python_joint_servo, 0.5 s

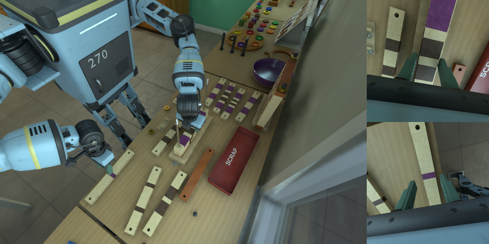R joints 101 68 -122 131 62 -77 -20, 293 -347 86, -1 -21 -98, -100 0 1, 48. L joints 96 -5 -110 57 91 -81 -26, 505 -5 97, -1 21 -98, 100 0 -1, 43. Torso joints 501. Base. Camera 700 -384 733, -31 49 -81, 86 51 -2
right.servo_j([1.754, 1.183, -2.127, 2.290, 1.089, -1.352, -0.352])
right.gripper.move(0.048)
left.servo_j([1.680, -0.088, -1.928, 1.000, 1.593, -1.418, -0.459])
left.gripper.move(0.043)
torso.move(0.501)
base.move(0.000, 0.000, 0.000)

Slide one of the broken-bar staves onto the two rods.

right.servo_j([1.756, 1.184, -2.126, 2.291, 1.089, -1.353, -0.352])
left.servo_j([1.700, -0.072, -1.911, 1.032, 1.601, -1.432, -0.450])
left.gripper.move(0.048)
